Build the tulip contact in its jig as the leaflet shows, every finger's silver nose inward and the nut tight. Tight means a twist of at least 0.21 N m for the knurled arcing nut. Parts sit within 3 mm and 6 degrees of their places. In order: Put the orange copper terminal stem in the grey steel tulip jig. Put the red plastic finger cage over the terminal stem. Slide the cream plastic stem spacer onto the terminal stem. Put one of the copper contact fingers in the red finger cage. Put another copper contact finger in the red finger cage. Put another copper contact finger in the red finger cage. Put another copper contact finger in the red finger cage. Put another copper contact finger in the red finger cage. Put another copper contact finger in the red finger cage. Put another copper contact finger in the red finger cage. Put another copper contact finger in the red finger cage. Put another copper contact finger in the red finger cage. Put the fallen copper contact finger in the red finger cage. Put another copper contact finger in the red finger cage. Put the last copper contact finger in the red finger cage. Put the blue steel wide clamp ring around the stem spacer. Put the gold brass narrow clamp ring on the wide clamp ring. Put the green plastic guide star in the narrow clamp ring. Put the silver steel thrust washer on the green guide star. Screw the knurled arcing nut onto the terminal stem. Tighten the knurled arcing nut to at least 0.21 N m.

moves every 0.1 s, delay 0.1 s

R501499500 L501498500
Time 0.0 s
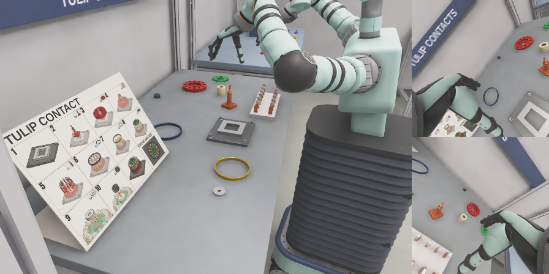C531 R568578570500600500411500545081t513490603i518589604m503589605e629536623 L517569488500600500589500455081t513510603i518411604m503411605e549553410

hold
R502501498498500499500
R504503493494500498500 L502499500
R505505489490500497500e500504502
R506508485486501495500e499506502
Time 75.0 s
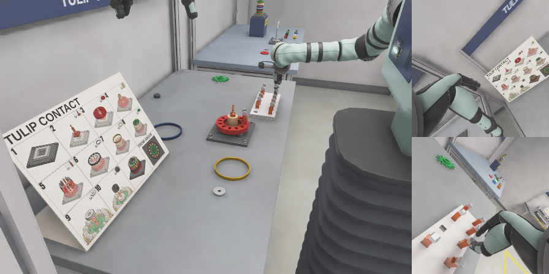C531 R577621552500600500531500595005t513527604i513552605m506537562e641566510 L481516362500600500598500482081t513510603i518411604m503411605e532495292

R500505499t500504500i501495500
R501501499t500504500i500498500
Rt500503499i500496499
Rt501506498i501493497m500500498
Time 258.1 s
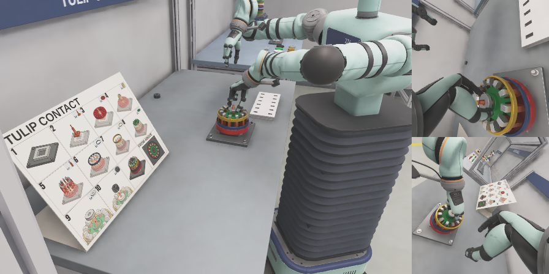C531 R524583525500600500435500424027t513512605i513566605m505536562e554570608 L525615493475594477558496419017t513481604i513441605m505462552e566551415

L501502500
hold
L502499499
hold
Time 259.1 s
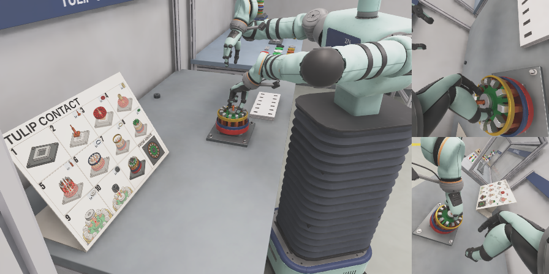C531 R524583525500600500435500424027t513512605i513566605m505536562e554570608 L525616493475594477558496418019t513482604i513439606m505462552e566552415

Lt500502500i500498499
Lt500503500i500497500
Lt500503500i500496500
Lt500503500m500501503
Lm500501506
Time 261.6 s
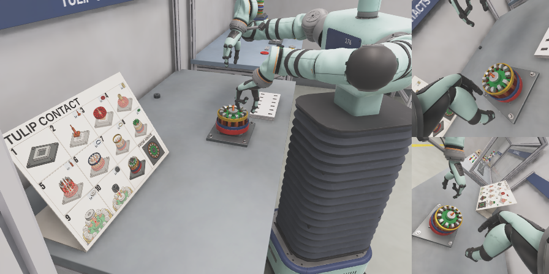C531 R523583520500600499437499422027t513512605i513566605m505536562e548570599 L532606470500600498583499444025t513487604i513434606m505464562e582546387

B527542538
B531548543
L501498498501500500500 B532550546
B530548545
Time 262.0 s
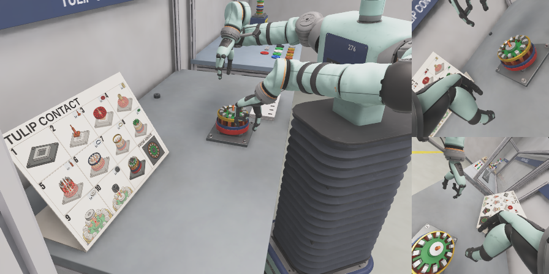C531 R513583482501600500447500415027t513512605i513566605m505536562e528570564 L529607433500600499589499455025t513487604i513434606m505464562e590546358

B528544541
B523537534
L502498504 B517527525
B510515514
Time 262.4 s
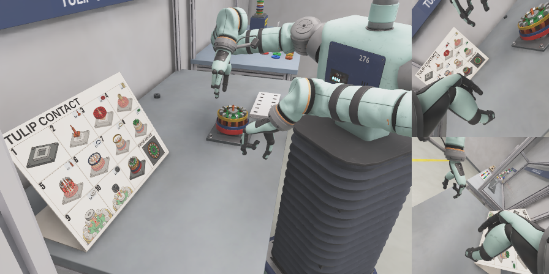C531 R510583448500600501457501410027t513512605i513566605m505536562e516570535 L531606401500600500594500466025t513487604i513434606m505464562e599546336

hold
hold
hold
hold
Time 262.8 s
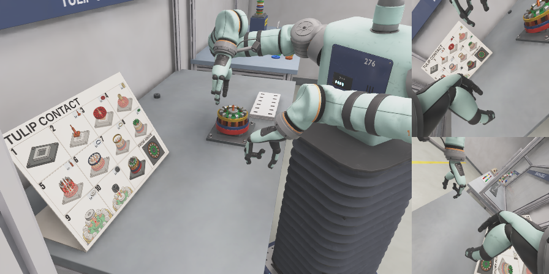C531 R510583445500600500458500409027t513512605i513566605m505536562e516570533 L532606399500600500594500467025t513487604i513434606m505464562e600546334

hold
hold
hold
hold
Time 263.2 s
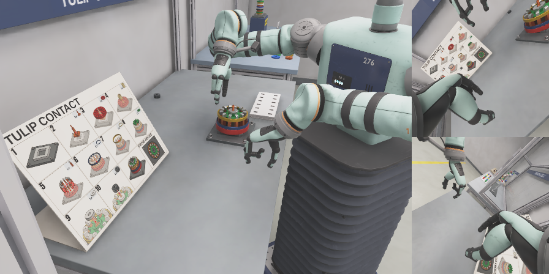C531 R510583444500600500458500409027t513512605i513566605m505536562e516570532 L532606397500600500594500467025t513487604i513434606m505464562e600546334

hold
hold
R494503513500502500500t500501500
R486508528500505500500
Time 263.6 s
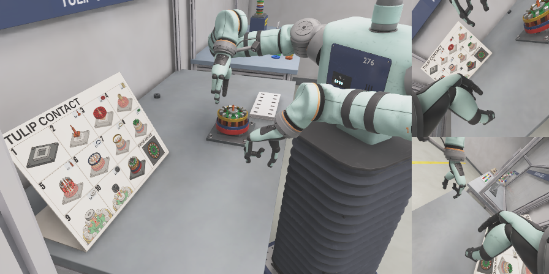C531 R509583445500600500458500409027t513512605i513566605m505536562e517571535 L532606398500600500594500467025t513487604i513434606m505464562e600546334

R480512543500508500500e522507541
R475514552500511500500e528506544
R473515556501514500500e531503544
R472514557501516501500e532500539
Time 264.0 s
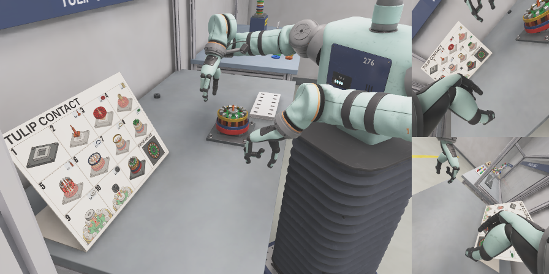C531 R500589465501600499446500416026t513513605i513566605m505536562e529572554 L532606398500600500594500467025t513487604i513434606m505464562e600546334

R472514556501517501500e532500534
R472513556501519500500e530500528
R473513556501521500500e527502522
R473513556501522501500e524504517
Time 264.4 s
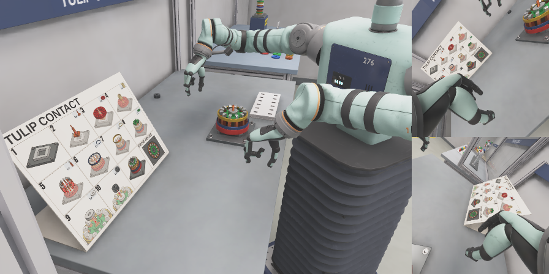C531 R487596490501600499425500434026t513513605i513566605m505536562e543573567 L532606398500600500594500467025t513487604i513434606m505464562e600546334

R472513557501523501500e520505512
R472513557501525500500e516505509
R472513556501527500500e511506505
R472513556501528500500e507506503
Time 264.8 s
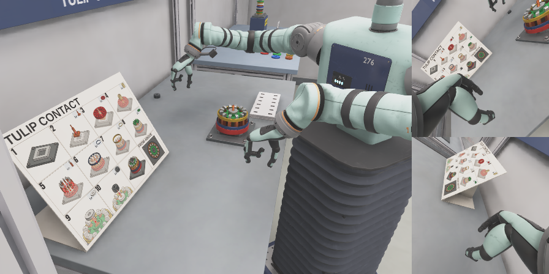C531 R475603515501600499407500464026t513513605i513566605m505536562e551576572 L532606398500600500594500467025t513487604i513434606m505464562e600546334

R473514556501529501500e502504500
R472515556502531501500e498503498
R473515555502533500500e492504494
R473517555501535501500
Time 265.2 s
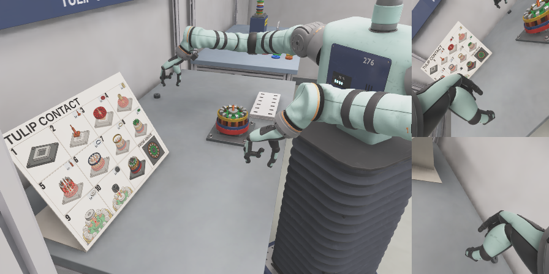C531 R462609540501600499400501509026t513513605i513566605m505536562e551577571 L532606398500600500594500467025t513487604i513434606m505464562e600546334

R473519555501537501500
R473521553501539501500
R475526550501542501500
R478529544502542501500
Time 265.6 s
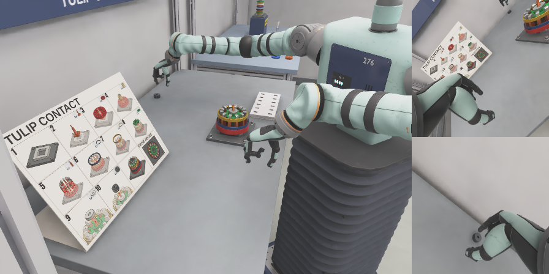C531 R450619565501600498421502561026t513513605i513566605m505536562e541581563 L532606398500600500594500467025t513487604i513434606m505464562e600546334

R486528528502533501500
R495523511502522501500i500499500
R499513503502512501500
R501504500
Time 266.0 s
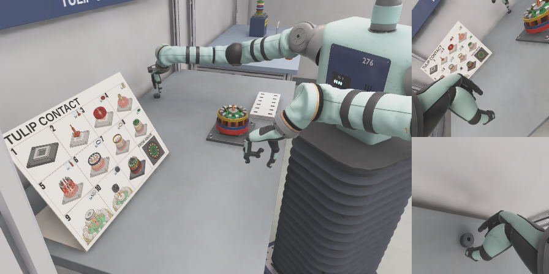C531 R445631576501600499454501589026t513513605i513566605m505536562e531584552 L531606398500600500594500467025t513487604i513434606m505464562e600546334

hold
hold
hold
hold
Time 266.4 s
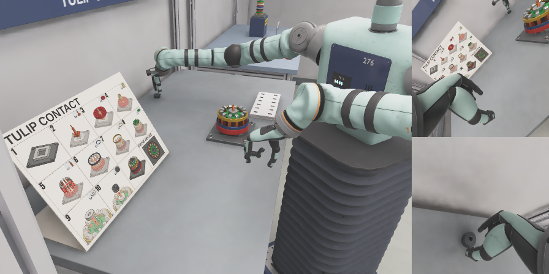C531 R445632576500600500455500589026t513513605i513565605m505536562e531584551 L532606398500600500594500467025t513487604i513434606m505464562e600546334

hold
R502497498
R502497498
R502497498
hold
